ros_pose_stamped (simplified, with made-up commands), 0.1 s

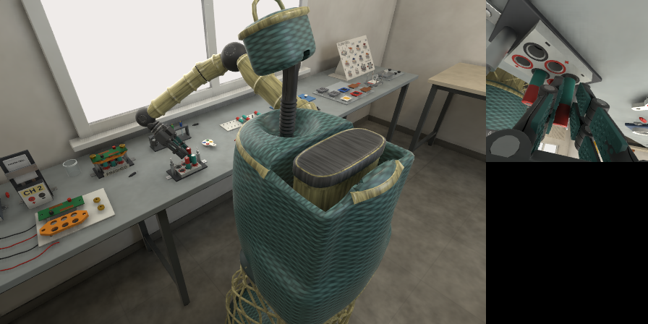R 633 72 924, -56 -43 -71, 61 -79 0, 20. Base. Camera -427 508 1637, 66 -48 -58, -61 -79 -3
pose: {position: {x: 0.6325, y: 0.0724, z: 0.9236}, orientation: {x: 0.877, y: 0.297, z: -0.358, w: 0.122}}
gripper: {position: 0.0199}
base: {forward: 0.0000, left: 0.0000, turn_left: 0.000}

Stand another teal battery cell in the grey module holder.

pose: {position: {x: 0.6328, y: 0.0721, z: 0.9164}, orientation: {x: 0.877, y: 0.297, z: -0.358, w: 0.122}}
gripper: {position: 0.0000}
